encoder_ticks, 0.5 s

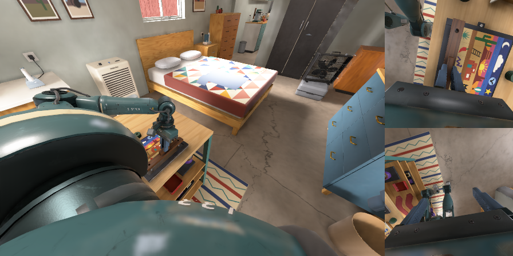R joints 113 58 -94 123 -71 97 -114, 356 -216 319, 0 0 -100, 0 -100 0, 110. L joints 22 80 -40 117 -98 90 -147, 291 384 95, -24 -1 -97, 0 100 -1, 11. Torso joints 420. Base. Head 39 44. Camera 93 52 572, 56 46 -69, 64 -77 0
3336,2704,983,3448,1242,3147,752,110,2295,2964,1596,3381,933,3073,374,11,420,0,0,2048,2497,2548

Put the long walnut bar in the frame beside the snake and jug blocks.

3336,2704,983,3448,1242,3147,752,110,2292,2952,1591,3372,921,3070,372,0,420,0,0,2048,2497,2548
